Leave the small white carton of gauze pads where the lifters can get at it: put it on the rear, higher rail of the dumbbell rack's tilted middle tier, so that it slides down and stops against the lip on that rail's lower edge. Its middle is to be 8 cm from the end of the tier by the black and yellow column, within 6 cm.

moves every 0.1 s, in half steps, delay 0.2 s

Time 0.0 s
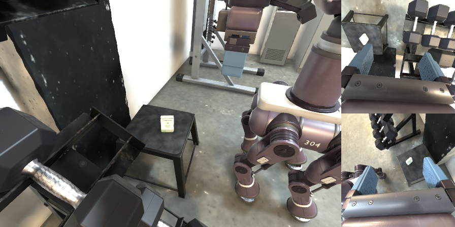C538 R520522486461558428417512554094e607543542 L537542346501600500462500407094e586485275

hold
R500510500e502498513 L500508498e484450501
R498532500498500498500e504502535 L465502522506504511500e440386515
R498554502499500496500e501514551 L413488575519512530500e395364542
R497566504499500496500e498526555 L444540551509508508500e393408551
R498562502498500498500e495532548 L542618473486496467500e420460546
R503544496e492532541 L588636429474490453500e449500531
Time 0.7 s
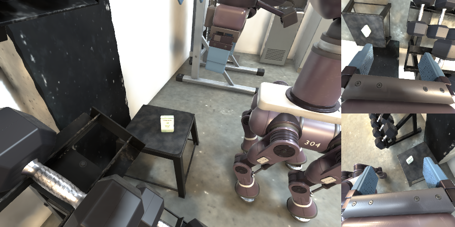C538 R520530486462558428417514554094e608544547 L527542354490599507458502409094e575467279

R505532497e487530536 L563598455482494466500e460524521
R502528502502500502500e483528538 L521564488491500480500e467538516
R500512500501500504500e477520536 L509542496494500489500e484534509
R500494498501500504500e483502527 L505518497
hold
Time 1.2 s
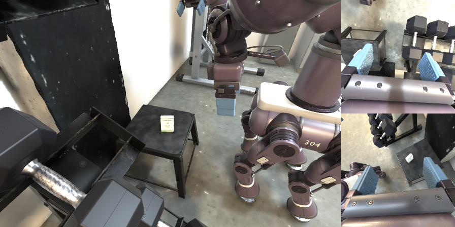C538 R520541486462558428418515555094e606552557 L539567345517598494462501407094e560466287

R502494500
hold
L498504500500500498500
hold
hold
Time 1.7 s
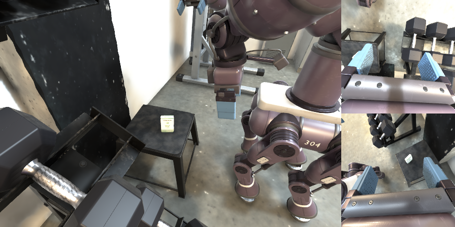C538 R520540486461557428417513555094e604552561 L540569345519598492462500407094e559469287

L498502498
L497504495500502502500
L494504491499504504500
L492504486499506504500e513508494
L489506484499508504500e516512491
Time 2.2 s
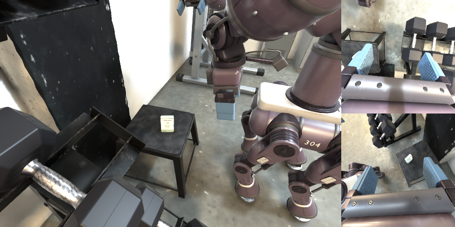C538 R520540486461557428417513555094e604552561 L539569344518598492462500408094e559469287

L487508481499510504500e518514489
L488510477499510506500e518514493
L486512475497510506500e520516489
L483514472497512506500e523518488
L483516470497514506500e525526488
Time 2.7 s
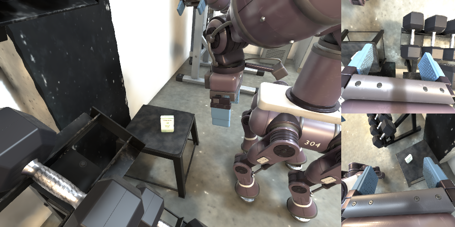C538 R520539486461557428417513555094e604552561 L537571340515598491456498410094e563471285

L485520469499516508500e528528489
L485522469499518508500e531532487
L486524467497518506500e531536487
L485528469497520506500e528542489
L485534469495522505500e528548489
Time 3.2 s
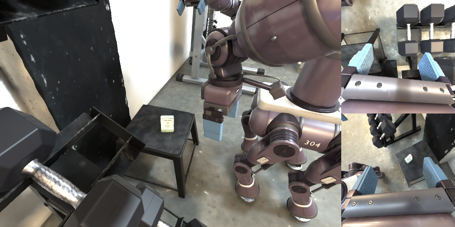C538 R520540486461557428417513555094e604552561 L533575333508599488445494417094e570477282

L489536473497522504500e530552489
L492540476498524502500e528558491
L491546480498526502500e525564495
L493552484496528501500e523568496
L496556491498528500500e520576502
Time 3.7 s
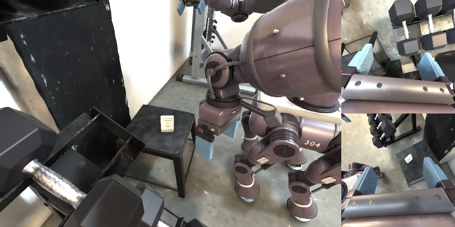C538 R520539486461557428417513555094e604552561 L529585325501599484429490430094e577489280

L496560499498530500500e520580504
L494564509498532498500e513582506
L495568517498536498500e506584511
L495572528499538496500e505588515
L495572538499540496500e500590520
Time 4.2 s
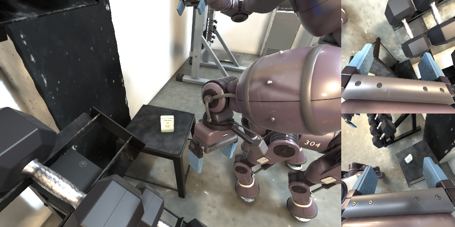C538 R520540486461557428417513555094e604552561 L528600325497598483413489452094e582508280

L495572548499540496500e495594528
L493570558499542496500e493590529
L494572566499546496500e485590536
L490568575501548496500e478586541
L491564584501548496500e473584546
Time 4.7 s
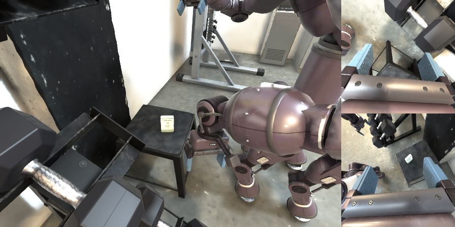C538 R520540486461558428417513555094e604552561 L527618336495598483401492485094e581531286

L487558591499550496500e470582551
L486552597498552498500e466578555
L487546601498552500500e465572559
L489542604498552502500e462566560
L486534607498552502500e460560564
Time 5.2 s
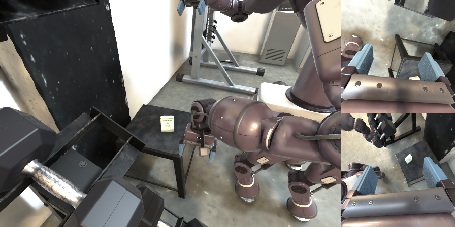C538 R520539486461557428417513555094e604552561 L524632356491598485403495525094e574552298

L488530608497552504500e458556563
L486522607495552505500e455550565
L489516604495552505500e458544563
L487510601495548507500e458538563
L490506598495546507500e460532562
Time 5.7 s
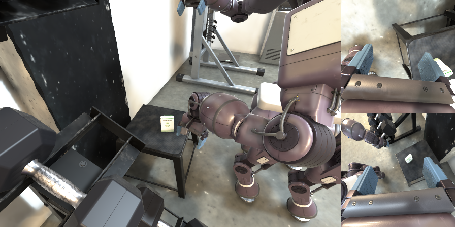C538 R520540486461558428417513555094e604553561 L521641385482598488427495569094e564567313

L491502594494544509500e460528562
L492498588494542509500e463522558
L493498580494540509500e466518555
L492494576494538509500e468514551
L494492568494534509500
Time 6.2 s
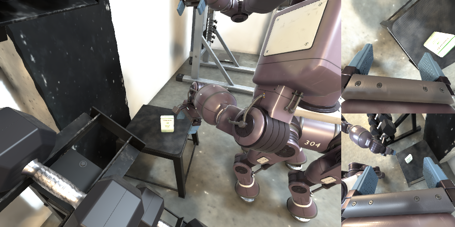C538 R520540486461557428417513555094e604552561 L518642408471595492460495591094e554575329

L495492560494530509500
L496492552494526509500
L498492546494522509500
L497492538495518507500
L497494530497514506500
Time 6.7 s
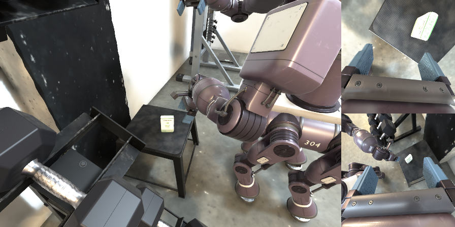C538 R520540486461557428417513555094e604552561 L517640424462592497486498599094e546578341

L498496522499510504500
L499498514500508502500
L501498508
hold
hold
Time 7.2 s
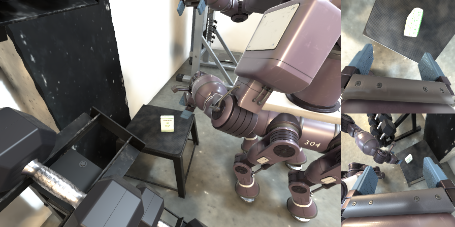C538 R520540486461557428417513555094e604552561 L516639430458591499496500600094e543578346

hold
L488506510500500500460
L476516522500500500460
L461524536500500500460
L458530539500500500460
L461530536500500500465
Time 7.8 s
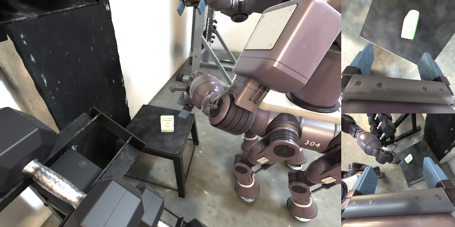C538 R520540486461557428417513555094e604552561 L514640432458591499497500600091e542579349

L469530525
L477524512
L487518506
L494510501
L498504502
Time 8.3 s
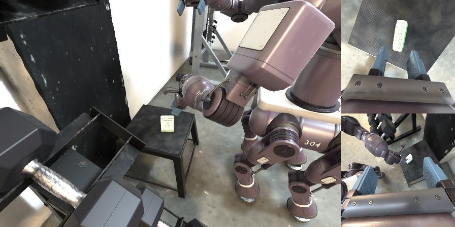C538 R520540486461557428417513555094e604552561 L505647440458591499497500600042e539580358

hold
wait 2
L494516501
L486536501
L477556502
L473562501
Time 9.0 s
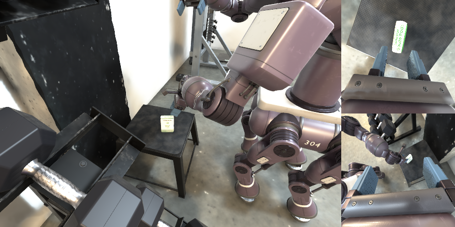C538 R520540486461557428417513555094e604552561 L504649440458591499497500600042e539580359

L476556500
L480544498
L486530499
L490520498
L496510499
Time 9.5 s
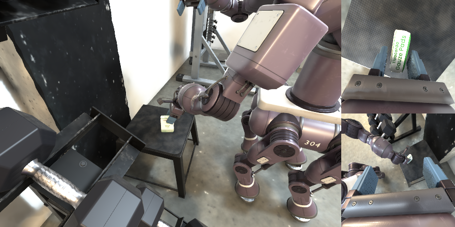C538 R520540486461557428417513555094e604552561 L499663440458591499497500600042e539581366

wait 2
L500500500
hold
L500500500500500500497
L500500500
hold
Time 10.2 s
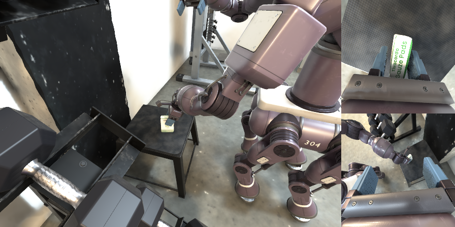C538 R520540486461557428417513555094e604552561 L497665440458591499497500600042e539581368

hold
L500500500500500500497
hold
L500500500500500502497
hold
L500500500500500500497
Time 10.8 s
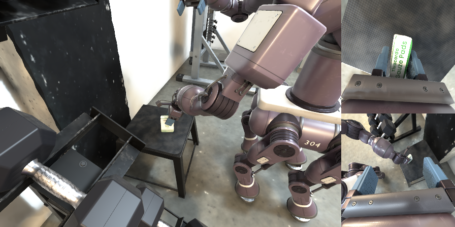C538 R520540486461557428417513555094e604552561 L497665440458591499497500600036e539581368

L500500500
L500500500500500500497
hold
L500500500500500500497
L500500500
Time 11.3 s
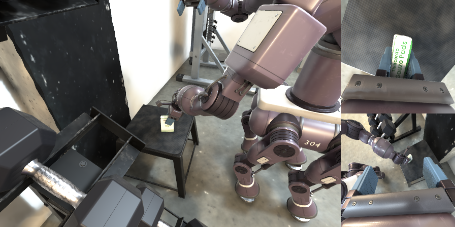C538 R520540486461557428417513555094e604552561 L497665440457590499497500600027e539581368

hold
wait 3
L500482500500502502500
L498460498499502504500
L495432495501504508500
L492412490502506511500
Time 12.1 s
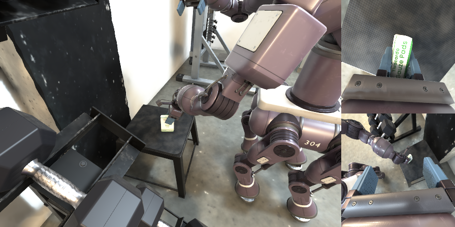C538 R520540486461557428417513555094e604552561 L497663440457590499498500600025e539581367

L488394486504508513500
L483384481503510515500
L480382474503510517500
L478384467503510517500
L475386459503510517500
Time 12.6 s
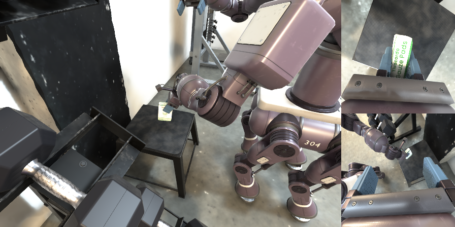C538 R520540486461557428417513555094e604552561 L495639437448585504504498600025e535576354

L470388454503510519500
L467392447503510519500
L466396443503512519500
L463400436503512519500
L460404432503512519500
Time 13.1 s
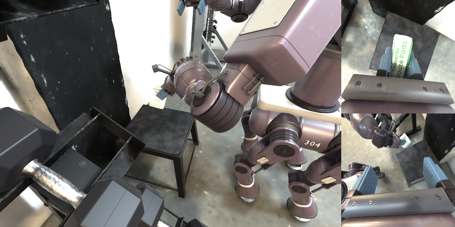C538 R520540486461557428417513555094e604552561 L489614427437577510512497599025e528564337

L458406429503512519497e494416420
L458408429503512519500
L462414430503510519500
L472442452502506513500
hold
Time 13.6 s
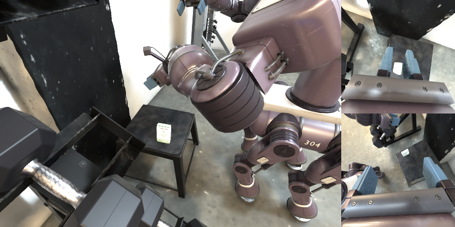C538 R520540486461557428417513555094e604553561 L478588408427565520524497597024e525544317

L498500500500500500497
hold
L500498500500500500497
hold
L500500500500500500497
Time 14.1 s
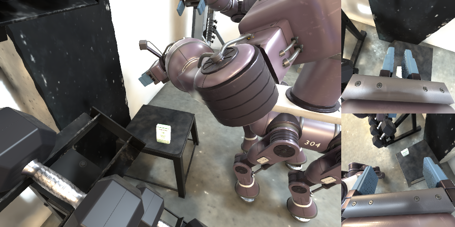C538 R520540486461557428417513555094e604553561 L476583404425562522526497597015e526535311

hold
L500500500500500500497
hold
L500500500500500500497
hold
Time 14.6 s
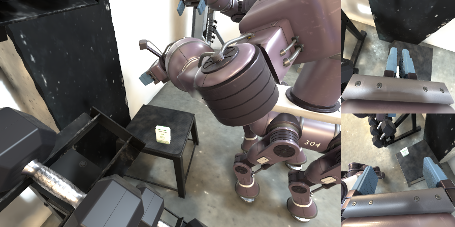C538 R520540486461557428417513555094e604553561 L476583404425562522526497597009e526534310

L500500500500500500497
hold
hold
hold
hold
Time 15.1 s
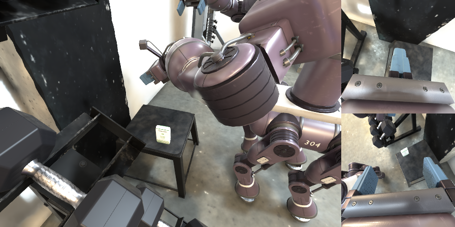C538 R520540486461557428417513555094e604553561 L476583404425562522526498597000e526534310

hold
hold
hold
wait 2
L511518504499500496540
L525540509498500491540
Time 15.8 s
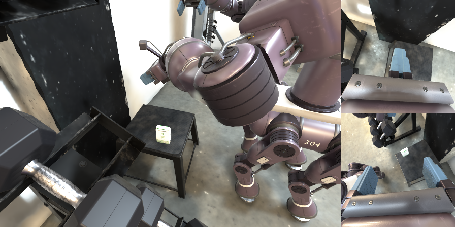C538 R520540486461557428417513555094e604553561 L476583404425562522526498597000e526534311

L538564515495500485540
L546580517493500482536
L551594520494500479500
L557606523492500476500
L556610525492500476500
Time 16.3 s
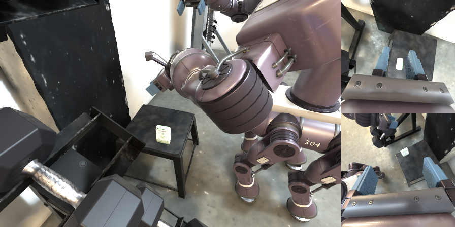C538 R520540486461557428417513555094e604553561 L484596407431570519526498597041e527542314

L555612524492502476500
L549614521492502476500
L543612522492500476500
L533606520494500479500
L519594516495500483500
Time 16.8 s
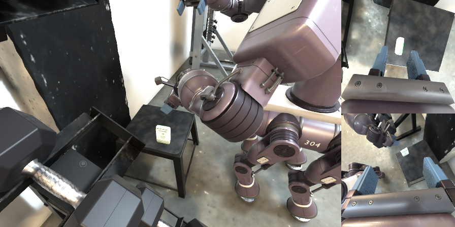C538 R520540486461558428417513555094e604552561 L496621412446583515526499596042e531557323

L506576511496500487500
L496560509498500491500
L493542507499500494500
L493528503499500496500
L494512501
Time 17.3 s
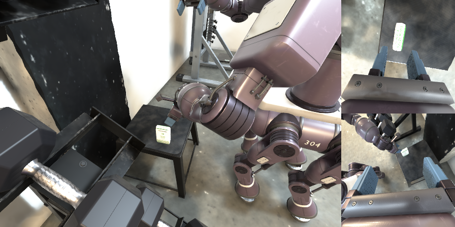C538 R520540486461557428417513555094e604552561 L500643416457590511526500597042e533566333

hold
hold
hold
L498520502
L493540505
L486562508
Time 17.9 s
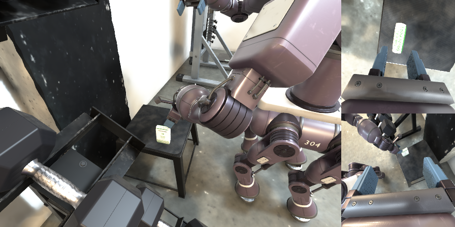C538 R520540486461557428417513555094e604553561 L499647417459591511526500597042e533567335

L476568510
L476564508
L479548506
L485532503
L489522502
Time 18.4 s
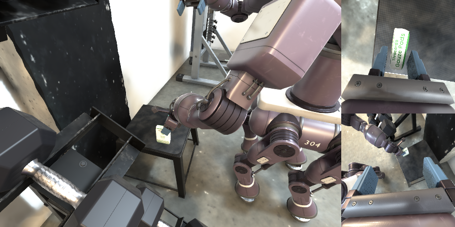C538 R520540486461557428417513555094e604553561 L494662418459591511526500597042e534572343

hold
L500504500
L500500500
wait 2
L500500500500498500497
hold
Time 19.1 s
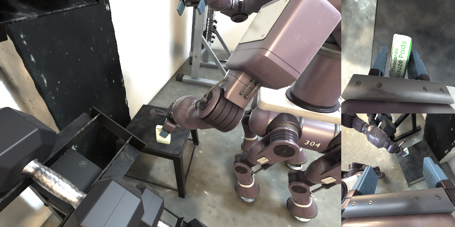C538 R520540486461557428417513555094e604552561 L493666419459591511526500597042e534573347

L500500500500500500500
L500500500500500500497
hold
L500500500500500500497
hold
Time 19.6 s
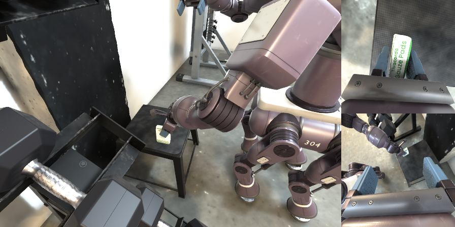C538 R520540486461557428417513555094e604553561 L493666419459591511525500597036e534574347

L500500500500500500497
L500500500
L500500500500500500497
hold
L500500500500500500497
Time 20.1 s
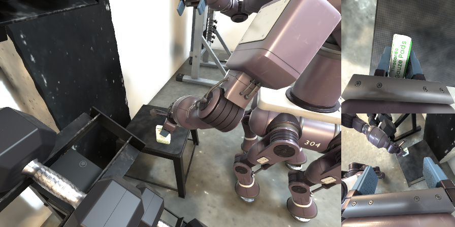C538 R520540486461557428417513555094e604553561 L493666419459591511525500597027e534574347

hold
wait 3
L498482500502502502500
L498460498501502504500
L495432495502502509500
L493412495504502509500
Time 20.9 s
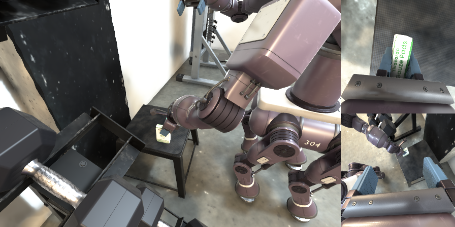C538 R520540486461557428417513555094e604553561 L492664419458590511526500597025e534573346

L488394490504502513500
L484384485503502515500e490458441
L483382481505502515500
L480382476507504516500
L476382473507504518500
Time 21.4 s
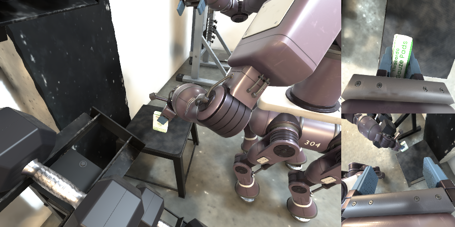C538 R520540486461557428417513555094e604552561 L490639416450585515528500596025e531565334

L473384469505504519500
L470386464505504519500
L467388459507504520500
L466390455507504520500
L464392453507504520500
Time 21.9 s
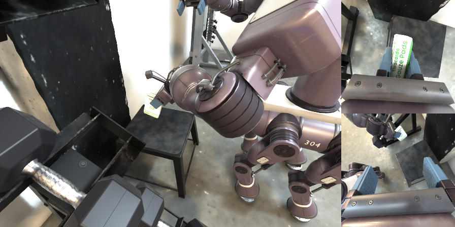C538 R520540486461557428417513555094e604553561 L485613410439577520531499595025e528550319

L460394450507504520500
L459396448506504521500
L458398443506504521500
L456402439507502520500
L453408432507502518500
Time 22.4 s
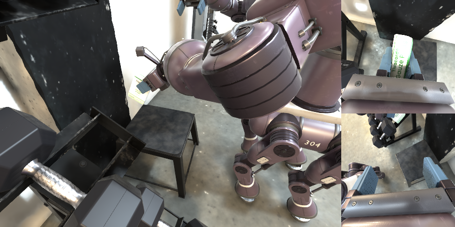C538 R520540486461557428417513555094e604553561 L474584396427563527534499594025e527527306

L453414426505502517500
L450426418505504515500
L449438411504504513500
L446458405502502509500
L445474402
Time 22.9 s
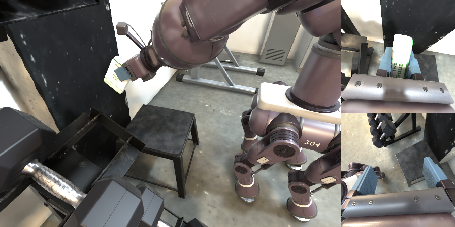C538 R520540486461557428417513555094e604553561 L464564380420551531536499593025e530494298

L444490396
L442500394
L442516408499500496500
L440528428496500491500
L444540453494498487500
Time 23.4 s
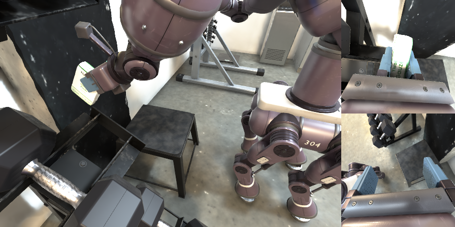C538 R520540486461557428417513555094e604553561 L449558352418547533537500593025e529468306

L450542473494498487500
L463538489496498487500
L474530497498500491500
L486516501497500495500
L496506499498500498500
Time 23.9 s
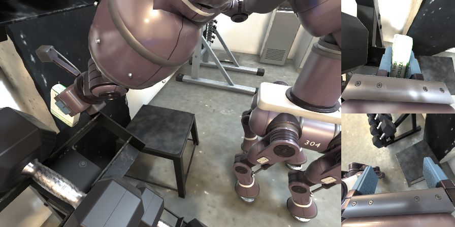C538 R520540486461558428417513555094e604553561 L436568344424557530537500593025e530483300

hold
L502500500
hold
hold
hold
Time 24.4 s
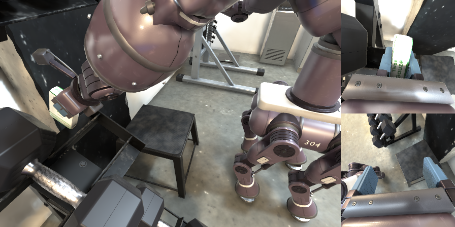C538 R520540486461557428417513555094e604552561 L435569344425559530537500593025e529486300

L500504500
L500510500
L502512500
L502510500
L502510498
L502512498
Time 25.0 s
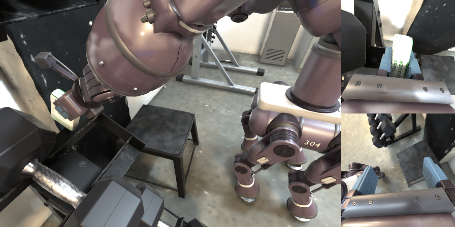C538 R520540486461557428417513555094e604552561 L436571344425559530537500593025e529488299

L502514498
L502512500
L500512498
L500512498
L500512500
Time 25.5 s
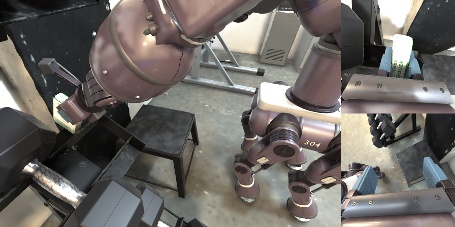C538 R520540486461557428417513555094e604552561 L436574344425559530537500593025e529490299

L500500500
L502500500
L500500500
hold
hold
